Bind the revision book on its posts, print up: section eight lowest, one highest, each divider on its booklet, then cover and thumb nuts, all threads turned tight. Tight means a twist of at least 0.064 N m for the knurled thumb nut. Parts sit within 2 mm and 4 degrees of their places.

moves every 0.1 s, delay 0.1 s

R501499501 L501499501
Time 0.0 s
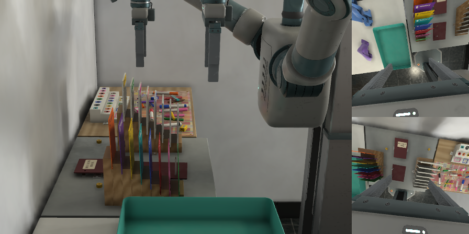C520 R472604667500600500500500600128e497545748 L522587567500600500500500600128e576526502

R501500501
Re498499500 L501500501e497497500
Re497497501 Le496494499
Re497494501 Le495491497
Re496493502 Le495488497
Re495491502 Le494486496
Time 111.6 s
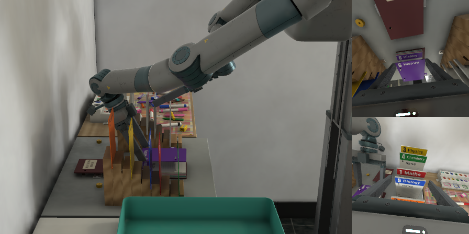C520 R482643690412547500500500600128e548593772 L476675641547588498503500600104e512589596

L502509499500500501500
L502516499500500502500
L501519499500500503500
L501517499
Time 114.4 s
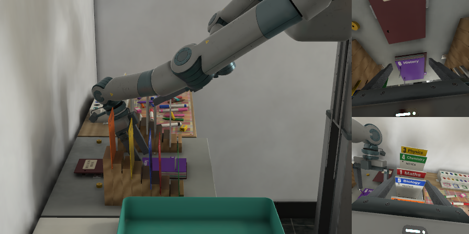C520 R482642690412547500500500600104e548593772 L476681641544590498503501600128e513591598

R501467499 L502458498501500506500
R501469499 L504453498501500509500
R501475499 L506453498501500512500
R502482499 L509451499500500515500
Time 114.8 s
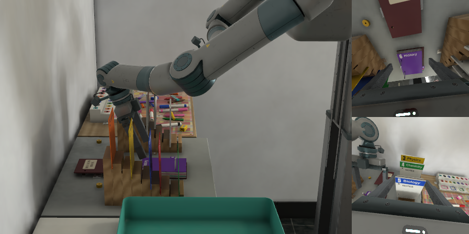C520 R482632689412548500500500600104e546590773 L476667641535594499503500600128e513592582

L512446499501499518500e500496455
R501494500 L516442497501499520500e496487453
L520438493501499521500e490475450
R500498497 L523442483501500521500e490468447
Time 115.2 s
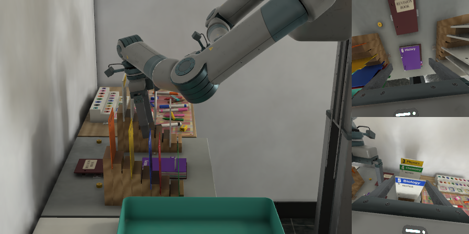C520 R482630690412547500500500600104e546589774 L481649640513599499502501600128e513589566

R501499495 L523451469501500522500e494467441
R501499485 L522465455501500522500e506475436
R501499468e483516471 L519480445501499522500
R501498451e476524453 L514490439500499522500
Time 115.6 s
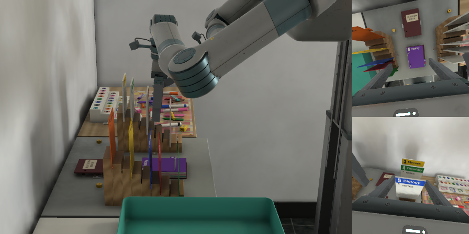C520 R482630686412547500500500600104e544592770 L487636628486599500502500600128e514581545

R501499439e473529440 L509496436500499522500
R501499433500500498500e473529433 L505498438500500522500
R499500431500500495500e472524429 L502499441500500522500
R497501431500500489500e472517428 L502500448500500522500
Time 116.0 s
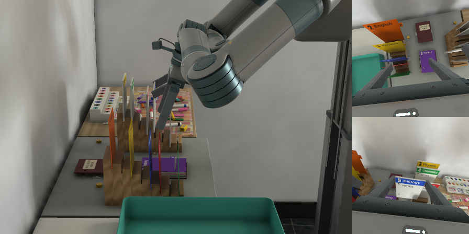C520 R482630664413549500500500600104e535601749 L489635607461592500501500600128e527580523

R494503433500500483500e471509428 L502499458500500523500e548507458
R492505440500500479500e473502435 L502499471500500523500
R490507453500500476500e477497448 L502500483500499523500
R490510469499500475500e482493464 L500501492500499524500
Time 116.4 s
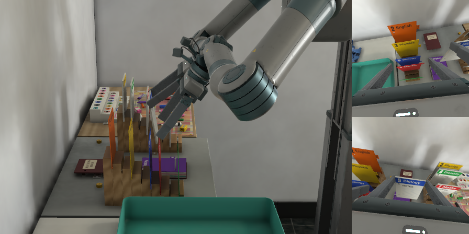C520 R478632642428570501501499600104e526603726 L490635595436577501500500600128e542582511

R491512485499500475500 L501504498499499524500
R492513495499500475500 L501506500499500523500
R493515500499500475500 L502506502500500522500
R494517500499500475500 L502505502500500518500
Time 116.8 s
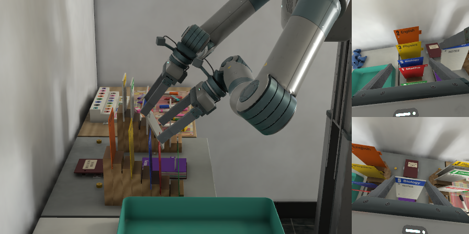C520 R475636640448586501501500600104e522601720 L489637594420560500500500600128e551590510

R495519501499500476500 L502504501500500513500
R496521501499500476500 L501502501500500508500
R497522501500500475500
R499524501500501475500
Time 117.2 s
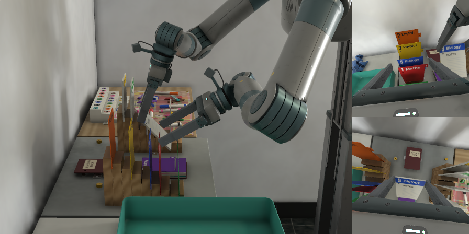C520 R473645640479598500501500600104e519599716 L490639594414550500500500600128e555593511

R501525502500501475500
R503526502499501476500
R504527502499500476500
R506528501499500476500
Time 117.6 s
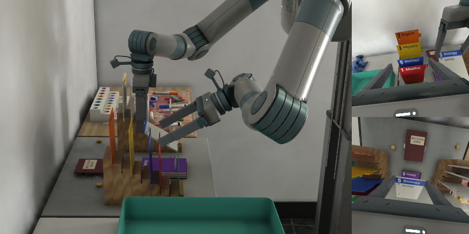C520 R473653640504600500502500600104e517598710 L490639594413550500500500600128e555593511

R508529502499500476500
R510529501500501476500
R511530502500501476500
R512526501500500479500
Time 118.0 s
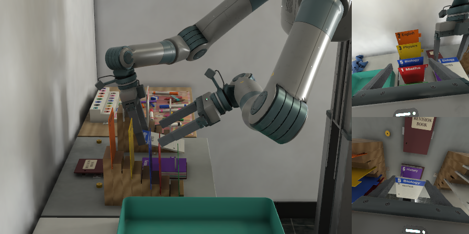C520 R476663640533594500502500600104e515596700 L490639594413550500500500600128e555593511

R510520502500500484500
R508511502499500491500
R505505502
hold
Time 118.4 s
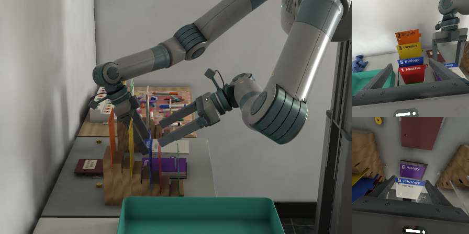C520 R478669640546589499502500600104e514593693 L490639594413550500500500600128e555593511

R502500501500500499500
hold
hold
hold
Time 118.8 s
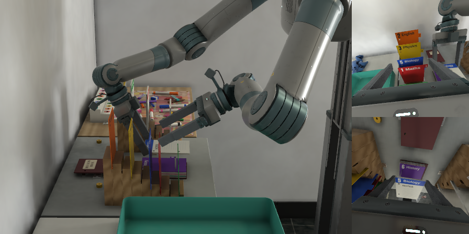C520 R479669640547588499502500600104e514593692 L490639594413550500500500600128e555593511

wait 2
R501498502 L501499502
R501498503 L500499503
L500499503
hold
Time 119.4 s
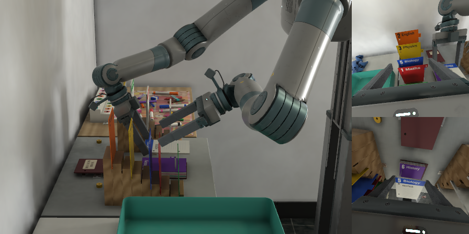C520 R479669640547588499502500600104e514593692 L490639595413550500500500600128e555594511

hold
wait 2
R500500501 L499500501
R499501501 L497502501
R497502501500501500500 L495503501
